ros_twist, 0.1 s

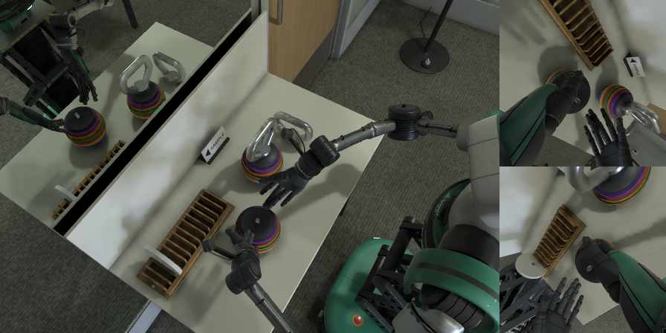R 505 182 231, 16 95 -27, 37 -31 -87, 18, tips 56 104 74, 27 143 97, -2 131 120, -14 120 117, -40 122 85. L 502 238 229, 15 -97 -17, -36 -22 91, 18, tips 55 -104 74, 27 -143 97, -1 -130 121, -13 -122 115, -39 -121 88. Base. Camera 264 560 1240, 29 -39 -87, -84 -55 -4

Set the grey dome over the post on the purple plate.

right_twist: {linear: {x: 0.003, y: -0.040, z: 0.101}, angular: {x: 0.00, y: 0.00, z: 0.00}}
right_gripper: {position: 0.027}
right_thumb: {thumb_x: 0.000, thumb_y: 0.000, thumb_z: 0.000}
right_index: {index_x: 0.000, index_y: 0.000, index_z: 0.000}
right_middle: {middle_x: 0.027, middle_y: 0.079, middle_z: -0.060}
right_ring: {ring_x: -0.012, ring_y: 0.076, ring_z: -0.068}
right_little: {little_x: 0.000, little_y: 0.000, little_z: 0.000}
left_twist: {linear: {x: -0.005, y: 0.039, z: 0.102}, angular: {x: 0.00, y: 0.00, z: 0.00}}
left_gripper: {position: 0.026}
left_thumb: {thumb_x: 0.000, thumb_y: 0.000, thumb_z: 0.000}
left_index: {index_x: 0.000, index_y: 0.000, index_z: 0.000}
left_middle: {middle_x: 0.016, middle_y: -0.117, middle_z: -0.088}
left_ring: {ring_x: -0.022, ring_y: -0.068, ring_z: -0.061}
left_little: {little_x: 0.000, little_y: 0.000, little_z: 0.000}
cmd_vel: {linear: {x: 0.000, y: 0.000}, angular: {z: 0.00}}
